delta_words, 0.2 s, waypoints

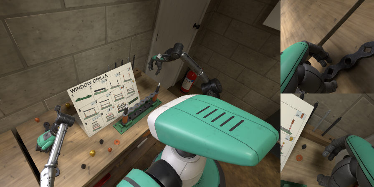R 171 557 754, -2 100 -3, -55 1 83, 39, tips 15 20 124, 24 74 125, 6 74 125, -10 39 65, -21 39 59. L -350 798 340, -1 100 1, 86 1 51, 39, tips 14 -20 124, 24 -74 126, 6 -74 126, -10 -40 66, -22 -40 59. Base. Camera 815, 11 71 69, 99 -15 0

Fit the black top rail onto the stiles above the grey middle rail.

R right 14 up 14 away 34 cw 5 open 1t500500500i500500500m500500500r500501501l500500500 L right 0 open 1t500501500i500500500r500500499l500500500 B500500500
